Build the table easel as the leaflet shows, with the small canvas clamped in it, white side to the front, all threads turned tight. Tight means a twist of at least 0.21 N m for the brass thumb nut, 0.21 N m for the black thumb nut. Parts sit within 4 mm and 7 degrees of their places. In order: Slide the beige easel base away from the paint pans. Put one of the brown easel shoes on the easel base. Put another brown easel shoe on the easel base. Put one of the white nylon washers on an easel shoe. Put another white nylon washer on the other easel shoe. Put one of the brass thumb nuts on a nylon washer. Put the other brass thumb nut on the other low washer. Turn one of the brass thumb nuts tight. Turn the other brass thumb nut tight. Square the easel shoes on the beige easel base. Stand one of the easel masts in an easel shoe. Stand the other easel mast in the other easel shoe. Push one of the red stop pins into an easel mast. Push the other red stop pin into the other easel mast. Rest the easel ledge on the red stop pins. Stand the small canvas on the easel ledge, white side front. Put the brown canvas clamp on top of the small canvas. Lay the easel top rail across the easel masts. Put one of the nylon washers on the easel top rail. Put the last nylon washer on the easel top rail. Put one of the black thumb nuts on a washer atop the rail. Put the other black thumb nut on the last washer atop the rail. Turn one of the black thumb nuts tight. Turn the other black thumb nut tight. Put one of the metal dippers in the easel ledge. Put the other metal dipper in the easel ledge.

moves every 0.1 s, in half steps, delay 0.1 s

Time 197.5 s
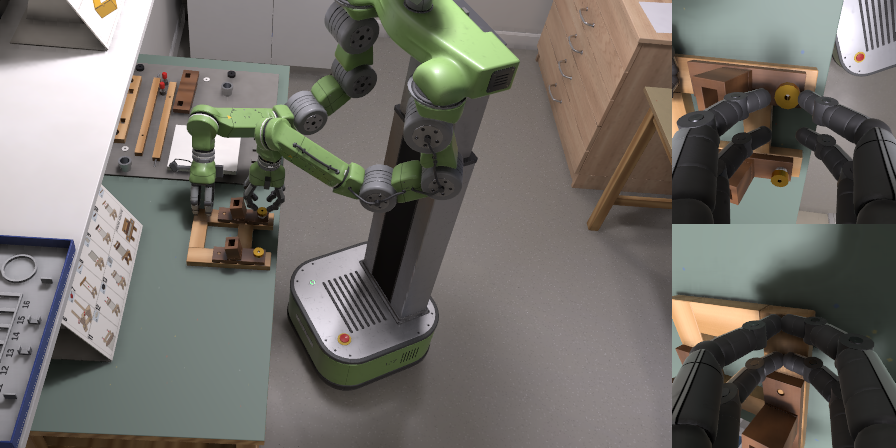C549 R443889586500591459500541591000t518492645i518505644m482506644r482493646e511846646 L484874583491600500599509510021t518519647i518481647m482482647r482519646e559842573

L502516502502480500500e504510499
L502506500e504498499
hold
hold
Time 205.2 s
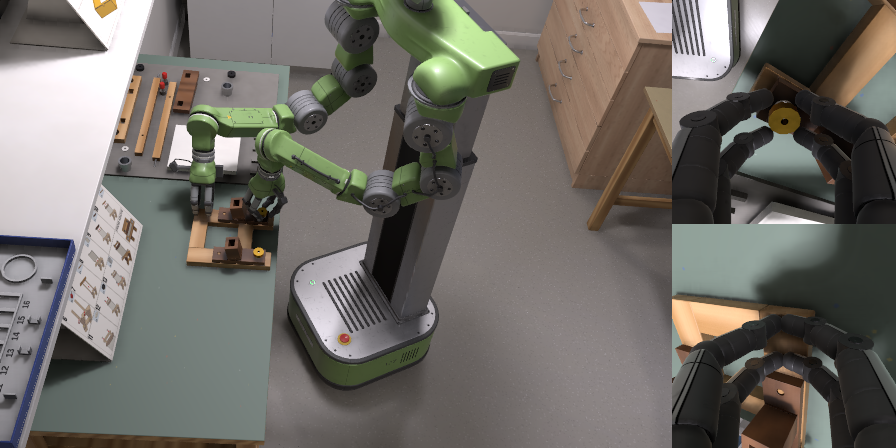C549 R444889586500591459500541591000t518492645i518505644m482505644r482492646e511845646 L485883584491600500421493440017t518516647i518483647m482483647r482517647e562846573

L500498500510388500500
L502500500510390498500
L502500502510390498500
L502498502510388500500e496506501
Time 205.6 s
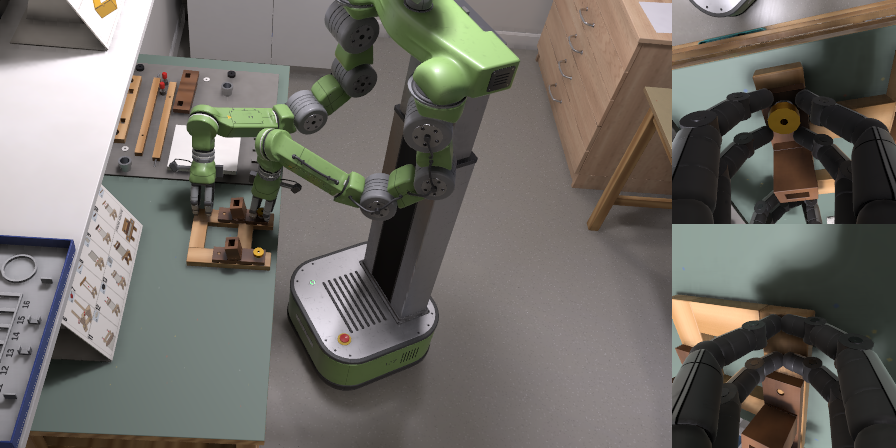C549 R444889586500591459500541591000t518492645i518505644m482505644r482492646e511845646 L485883584491600500489499401017t518516647i518483647m482483647r482517647e561849573

L502498500510388500500
L502500500510388500500e498504500
L500500500510390500500e498500500
L500500500510390500500
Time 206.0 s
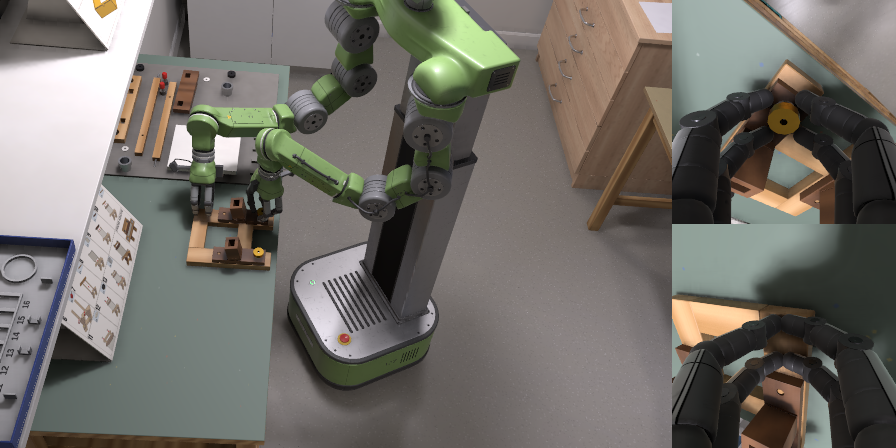C549 R443889586500591459500541591000t518492645i518505644m482505644r482492646e511845646 L485883584491600500565506424017t518516647i518483647m482483647r482517647e560851573

L502500500510388500500
L502498500510388500500
L502498500510388500500
L500500500510388500500t500497500i500503500m500503500r500497500
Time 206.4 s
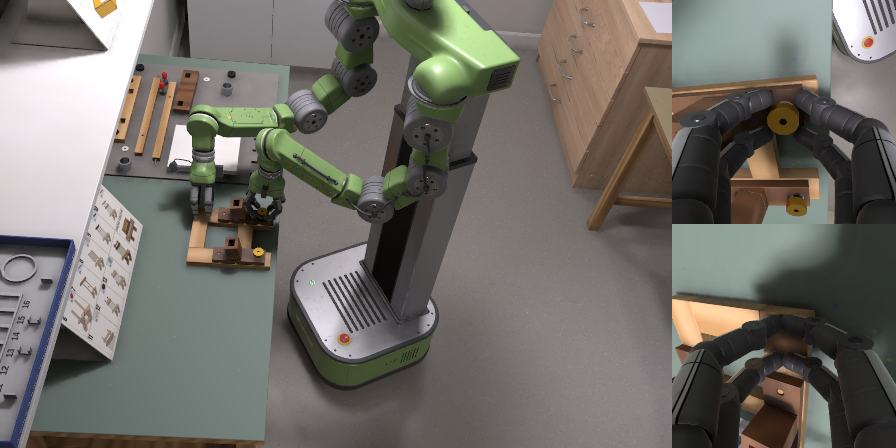C549 R443889586500591459500541591000t518492645i518505644m482505644r482492646e511845646 L485883584491600500599509495017t518516647i518483647m482483647r482517647e559853573

L500500500510390500500t500495500i500505500m500505500r500495500
L502500500510398500500t500495500i500505500m500505500r500495500
L502500500506434499500t500495500i500505500m500505500r500494500
L502500500502474500500t500495500i500505500m500505500r500494500
